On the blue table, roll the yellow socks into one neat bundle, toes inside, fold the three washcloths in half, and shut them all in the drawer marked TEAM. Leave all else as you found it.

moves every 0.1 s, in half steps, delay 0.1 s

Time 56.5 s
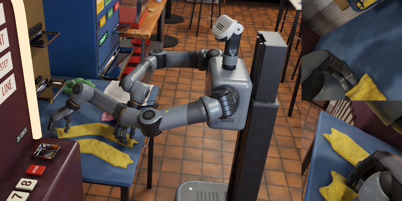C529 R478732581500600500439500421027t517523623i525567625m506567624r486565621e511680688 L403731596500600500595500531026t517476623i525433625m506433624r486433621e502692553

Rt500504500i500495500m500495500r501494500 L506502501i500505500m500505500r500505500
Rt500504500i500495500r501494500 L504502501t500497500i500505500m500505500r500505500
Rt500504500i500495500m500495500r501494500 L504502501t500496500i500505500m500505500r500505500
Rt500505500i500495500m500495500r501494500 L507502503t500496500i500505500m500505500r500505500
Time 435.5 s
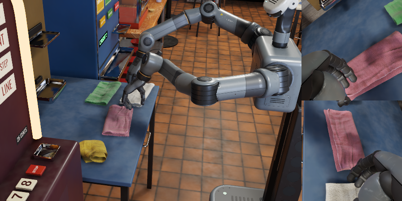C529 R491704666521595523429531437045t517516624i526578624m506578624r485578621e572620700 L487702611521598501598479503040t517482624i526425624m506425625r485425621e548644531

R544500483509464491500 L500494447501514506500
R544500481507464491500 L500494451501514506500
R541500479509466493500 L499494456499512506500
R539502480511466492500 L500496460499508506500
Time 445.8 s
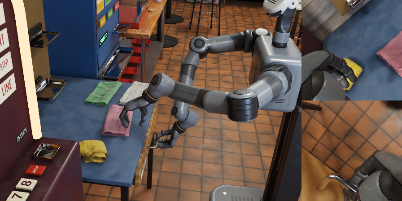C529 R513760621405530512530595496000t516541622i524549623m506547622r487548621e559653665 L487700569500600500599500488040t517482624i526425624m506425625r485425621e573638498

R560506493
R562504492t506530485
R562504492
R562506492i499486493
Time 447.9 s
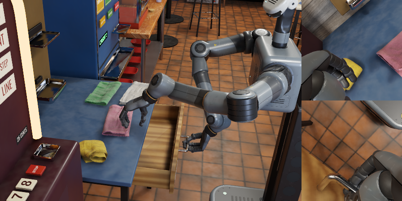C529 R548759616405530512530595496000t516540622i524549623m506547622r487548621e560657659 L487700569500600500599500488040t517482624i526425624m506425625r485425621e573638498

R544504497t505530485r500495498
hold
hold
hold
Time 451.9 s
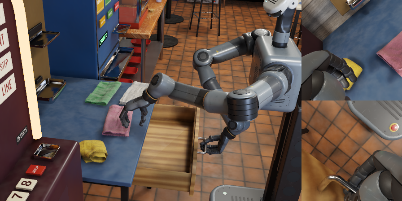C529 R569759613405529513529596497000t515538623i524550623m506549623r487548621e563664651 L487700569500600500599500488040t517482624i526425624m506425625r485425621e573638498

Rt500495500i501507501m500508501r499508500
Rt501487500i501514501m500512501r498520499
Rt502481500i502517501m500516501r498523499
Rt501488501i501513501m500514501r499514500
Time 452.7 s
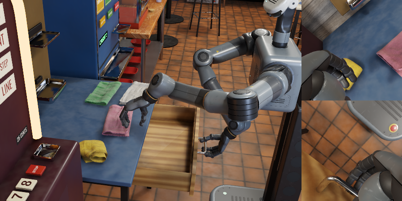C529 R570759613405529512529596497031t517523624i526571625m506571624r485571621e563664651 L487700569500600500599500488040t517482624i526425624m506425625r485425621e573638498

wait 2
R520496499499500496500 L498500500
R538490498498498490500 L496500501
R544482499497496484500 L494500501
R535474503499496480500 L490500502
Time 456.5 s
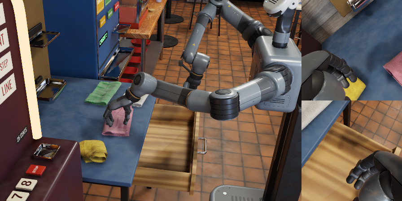C529 R539713640470577444499558581037t517520624i526574625m506574624r485574621e583608708 L469703575500600500600500491040t517482624i526425624m506425625r485425621e560644510

R450488514511464506500 L491504507
R447488510511464506500 L491504509
R447490509513466506500 L489504510
R447490509515466506500 L489506510500498498500
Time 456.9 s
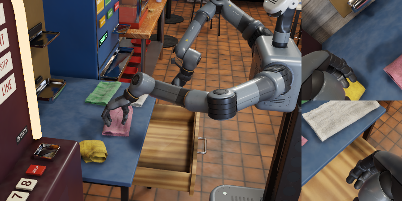C529 R528711643481580444474551582037t517520624i526574625m506574624r485574621e583609708 L467703577500600500600500492040t517482624i526425624m506425625r485425621e559645512

R444490507515466508500 L490506512
R442492507515466508500 L488504512
R442492507515466508500 L488506514
R442492507515466508500 L488506514500498500500
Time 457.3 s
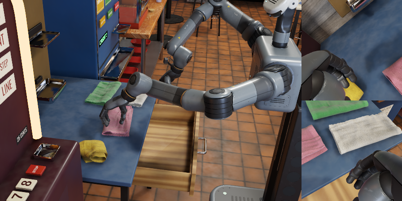C529 R518709644490585449454542578037t517520624i526574625m506574624r485574621e581610706 L465705579501600500600499492040t517482624i526425624m506425625r485425621e557646515

R440492507515468508500e485504484 L490506514
R440494507515468506500e483506482 L488506514500498500500e489498518
R438494508515466506500 L488508516
R438494508515466508500 L488508516500498500500
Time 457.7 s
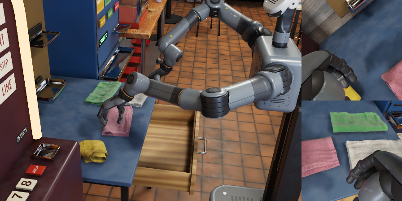C529 R503708646499591459431529566037t517520624i526574625m506574624r485574621e576613702 L462706583501600500600499494040t517482624i526425624m506425625r485425621e554647519

R438496506515466508500 L491510518
R438498504515466508500 L489510518498498500500
R438502504517468507500 L489512518
R438504502517468507500 L489512518500498498500
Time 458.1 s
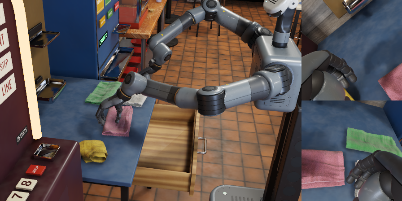C529 R490707648504595470415519549037t517520624i526574625m506574624r485574621e571618699 L460709587501600500600499495040t517482624i526425624m506425625r485425621e551649524

R435510500517468505500 L491514520
R433516499517466505500 L491516522
R433524497517466505500 L489518522
R434526494517468505500 L489520522500498500500
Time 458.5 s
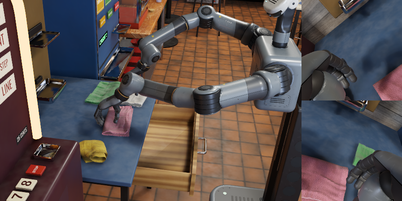C529 R475710648506599484405510528037t517520624i526574625m506574624r485574621e565628692 L458712591502600500600498496040t517482624i526425624m506425625r485425621e549651530

R438526494517470505500 L491520522
R442524493515474506500 L493518519
R455520495511480506500 L494512515500500500500
R469514497509486505500 L496508511
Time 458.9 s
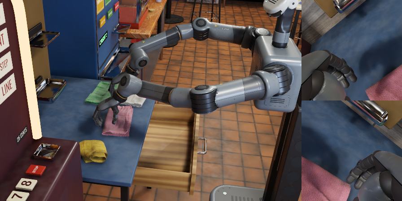C529 R462716647505600497400505508037t517520624i526574625m506574624r485574621e561641682 L456716596503600500600497497040t517482624i526425624m506425625r485425621e548654535

R486506498505492503500
L500500502500500500500
R500500500
R500500500
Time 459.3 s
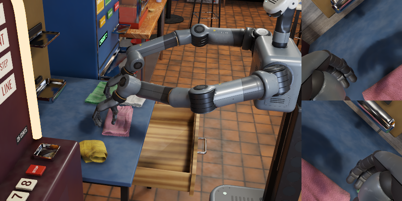C529 R459717647503600500400503503037t517520624i526574625m506574624r485574621e560643680 L455717596503600500600497497040t517482624i526425624m506425625r485425621e547654536

L500500500
R494504499 L496504501
R490510500500502500500 L494508503
R486518498500504500500 L491516506500502500500
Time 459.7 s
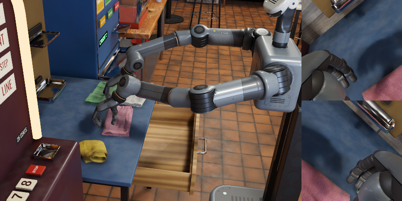C529 R458718647503600500400503504037t517520624i526574625m506574624r485574621e560645678 L455718597503600500600497497040t517482624i526425624m506425625r485425621e547655537

R482524499500506500500 L491522506
R486530498 L492526503500502500500
R492534499500504500500 L494530501
R496532501 L498532502
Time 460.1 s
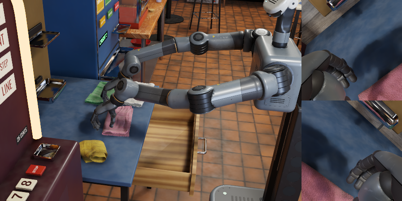C529 R455724647504600499400504506037t517520624i526574625m506574624r485574621e559650673 L453723598503600500600497495040t517482624i526425624m506425625r485425621e547657540

R498530500 L500528500
R500524500 L500524500
R500518500 L500518500
R500508500 L500510500
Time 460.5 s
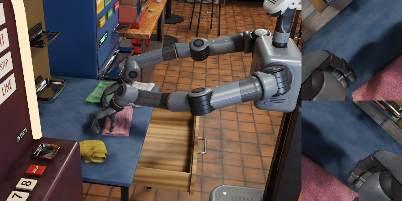C529 R454730647503600499400503507037t517520624i526574625m506574624r485574621e560657667 L453729598503600500600497495040t517482624i526425624m506425625r485425621e547660542

hold
hold
hold
R500502500 L500500500
R500504500 L500502500
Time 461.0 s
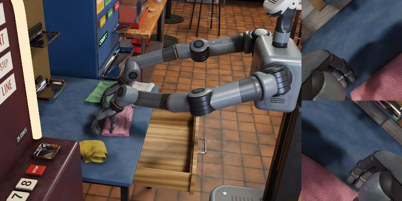C529 R455730647503600499400503507037t517520624i526574625m506574624r485574621e560658667 L453729598503600500600497495040t517482624i526425624m506425625r485425621e547661542

hold
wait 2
R500502500 L500502500
R500504500t500499500 L500504500
hold
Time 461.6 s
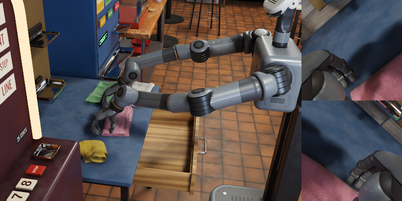C529 R455731647503600499400503507037t517520624i526574625m506574624r485574621e560658666 L453730598503600500600497495040t517482624i526425624m506425625r485425621e547661542

hold
hold
Lt500500499
hold
hold
L500502498
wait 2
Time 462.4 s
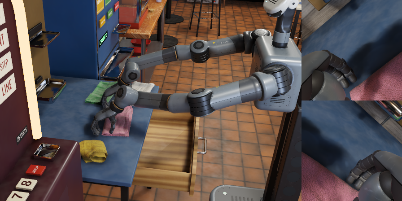C529 R455731647503600499400503507037t517520623i526574625m506574624r485574621e560659666 L453730598503600500600497495040t517482623i526425624m506425625r485425621e547661542

L500500500
Rt501498501 Lt501500501
R500504500 L500502500
L500504500e498494500
R500504500t500499500
hold
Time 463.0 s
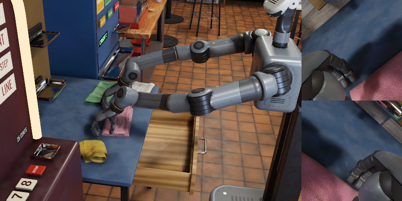C529 R455731647503600499400503507038t517519624i526574625m506574624r485574621e560659666 L453731597503600500600497495040t517481624i526425624m506425625r485425621e547661542

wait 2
L500504500t500501500
L500506500
hold
Lt499501500
hold
Rt499499500
Rt499503500i500496500m500498500r500498500 L500504500t500498500i500502500m500503500r500503500
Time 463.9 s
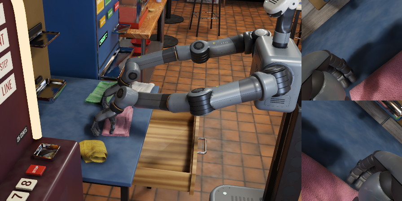C529 R455731647503600499400503507038t517519624i526574625m506574624r485574621e560659666 L453731598503600500600497495040t517481624i526425624m506425625r485425621e547660543

R502504500t500505500i499494500m500495500r500495500 L502504500t500495500i500504500m500505500r500505500
R504504499t500505500 L506504499m500505500
R504504501t500505500i499494500m500495500r500495500 L506504499t500495500i500504500m500505500r500505500
R506504499t500505500i499494500m500495500r500495500 L506504499t500496500i500503500m500505500r500505500
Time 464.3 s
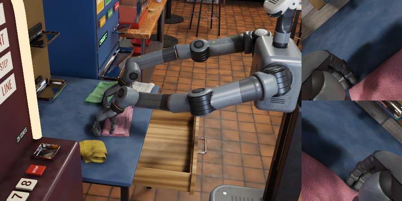C529 R455731647503600499400503507028t517523624i525568625m506569624r485569621e560657668 L454731598503600500600497495031t516477624i526429624m506430625r485430621e547660541

R506504499t500505500i499494500m500495500 L506504499t500496500i500503500m500505500r500505500
R506504499t500505500i499493500m500495500r500495500 L506504499t500496500i500503500m500505500r500505500
R506504501t500505500i499493499m500495500r500495500 L506504499t501496500i500503500m500505500r500505500
R504504501t500505500i499493499m500495500 L506504499t500496500i500503500m500505500r500505500
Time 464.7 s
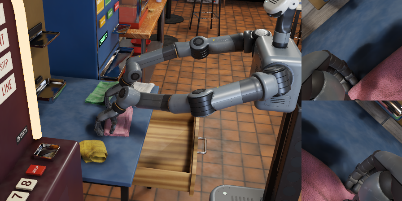C529 R457731647503600499400503508018t517528624i525561625m506564624r486564621e560656671 L455731598503600500600497495022t516472623i525432624m506435625r486436621e547660540

R504504499t500505500i499493500m500495500r500495500 L506504499t500496500i500503500m500505500r500505500
R506504499t500505500m500495500r500495500 L506504499t500497500i500503500m500505500r500505500
R506504501t500506500i499494500m500495500r500495500 L506504499t500497500i500504500m500506499r500505500
R506506501t500507500i499492499m500495500r500495500 L506504499t500497500m500506499r500505500
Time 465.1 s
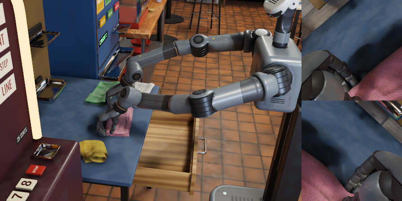C529 R458731647503600499400503507008t516532624i524556626m506558625r486558621e560654673 L457731598503600500600497495013t517468623i525435624m506440625r486442621e548660539

R506506501t500507499i499492498m500494499r500495500 L506504499t500496500i500504500m500506499r500505500
R506506501t501504499i500495499m500493499r500495500 L506504497i500504500m500505500r500505500
R506506499m500493499r500495500 Lt500497500i500504500m500505500r500505500
Rm500493499r500495500 Lt500496500i500505500m500505500r500505500
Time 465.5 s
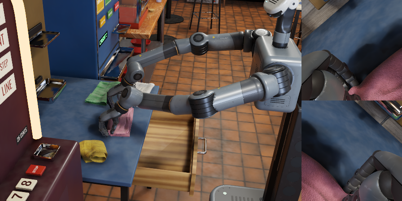C529 R459731647503600499400503508004t516532625i524552625m506554626r487552621e560652675 L458731598503600500600497495006t516465624i525439625m506446625r487448621e548660537

Rt501511497i499494498m500497498r500495500 Lt500495500i499505500m500506500r500504500
Rt502524492i499487495m500494496 Li499506500m500506499
Rt504536485i498480491m500490494 Lt501498499i499507499m500502498
Rt505539482i498478490m500488494 Li499508499
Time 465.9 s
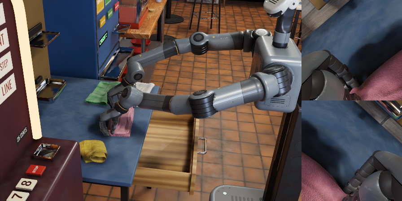C529 R459731646503600499400503507001t516534624i524551625m506553625r487547621e560652675 L458730598503600500600497495004t516466625i524442626m506448626r487452621e548660537

Li499508499
Li499508499m500502499
Lt501490498i500506498m500504499
Ri498478489 Lt503477492i499512494m500507496
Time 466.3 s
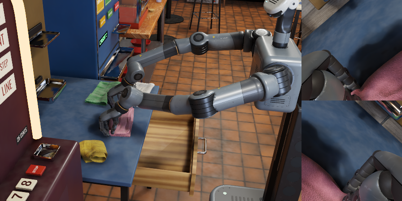C529 R459731646503600499400503507000t516535624i524551625m506553625r487547621e560652675 L458730598503600500600497495003t516467624i524447626m506447625r487452621e548660537

Lt505465485i499518491m500511494
Lt505462482i498520489m500512493
R500500502 L500500498t505464483i498521490m500512494
R500492502 L500492498
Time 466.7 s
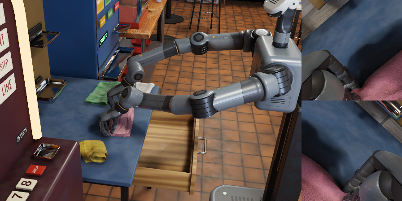C529 R459730646503600499400503507000t516536624i524551625m506553626r487547621e560651676 L458730598503600500600497495000t516464624i524446625m506448625r487452621e548660537

R500484500 L500482498
R502474500 L502474500
R508468499 L506468499
R510464500 L510466498
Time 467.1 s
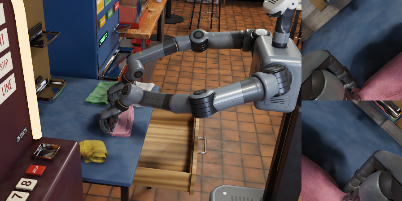C529 R460727646503600499400503507000t516536624i524551625m506553626r487547621e560649677 L458726597503600500600497495000t517463624i524446626m506448625r487452621e548659536

R512468500 L512468498
R512472498 L512474500
R510480498 L510480498
R508484499 L508486499
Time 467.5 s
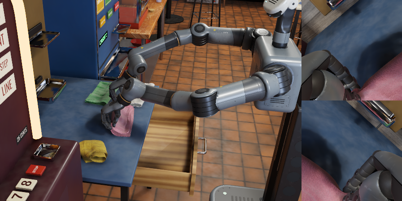C529 R462720646503600499400503507000t516536624i524551625m506553626r487547621e560641682 L461720597503600500600497495000t517463624i524446626m506448625r487452621e549655532

hold
L502498500
hold
hold
R502490500 L502490500
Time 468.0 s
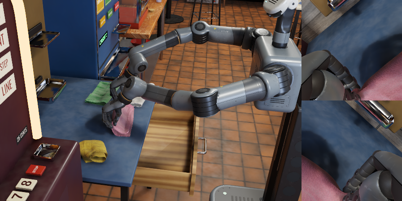C529 R463719646503600499400503507000t516536624i524551625m506553626r487547621e561640682 L462719597503600500600497495000t517463624i524446626m506448625r487452621e549655531

R504478499 L504480499500502498500
R508466501e503470506 L506468501e501476494
R514460500502498498500 L510460500
R520454501 L516454499500500498500
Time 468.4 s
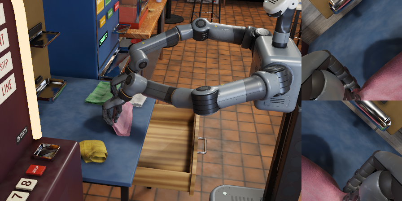C529 R464713646504600500400504507000t516536624i524551625m506553626r487547621e561634684 L463713597504600500600496494000t517463624i524446626m506448625r487452621e549651529

R528452500499500496500 L522454499
R537452502499500496500 L533454501501502496500
R547456503499500496500 L545458503501502494500
R559462503499500496500 L556462505
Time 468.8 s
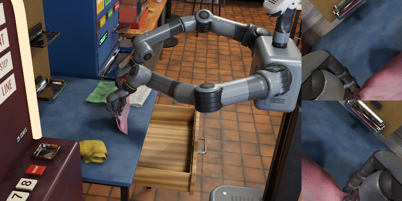C529 R471704646506600500400506507000t516536624i524551625m506553626r487547621e564627688 L468704597506600500600494494000t517463624i524446625m506448625r487452621e550647526

R567470503499502494500 L564472506499500496500
R570482507 L566482508499502494500e512482474
R568492507499502494500 L564494510499502494500e511486478
R568500509501502494500 L563500512499502494500e509492480
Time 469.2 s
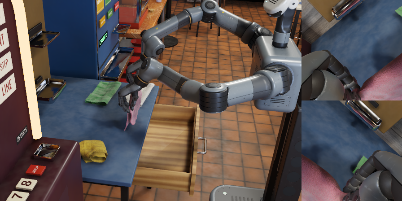C529 R485698647508600499401508508000t516536624i524551625m506553626r487547621e571617696 L482698598508600499599492493000t517463624i524446625m506448625r487452621e553644520

R568502509501502494500 L563504512501502494500e512494484
R570502509499500494500 L565504512501502494500
R571504511499500492500 L567504512499502492500
R569504511499502492500e530480524 L565504514499502494500
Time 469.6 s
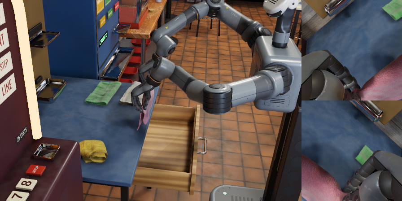C529 R501699649512599499401512509000t516536624i524551625m506553625r487547621e577611703 L497699600512599499599488491000t517463624i524446625m506448625r487452621e556642516

R569506511 L563506514499502494500
R567510512501502494500 L563510514499502494500
R565514514501502494500 L563514516499502494500
R565520514499502494500 L561522517499502494500
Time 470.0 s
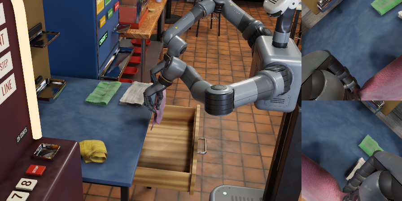C529 R517701652516599498402516511000t516536624i524551625m506553625r487547621e586607710 L512701603516599498598484490000t517463624i524446625m506448625r487452621e557643514

R565526514499500494500 L561528517501502494500
R563532514501500494500 L561534515499500494500
R561536513501502494500 L559536515499500494500e497512505
R558540511499502494500e512504510 L555540514499502494500
